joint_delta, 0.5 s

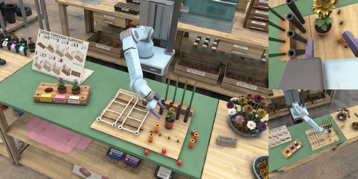R joints -1 64 34 71 27 48 -118, 667 358 110, -1 83 -56, 100 1 -1, 72. Torso joints 518. Base. Camera 1698 563 1064, -73 -28 -63, -40 92 5

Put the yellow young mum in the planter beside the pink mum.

R445553494436501478522500
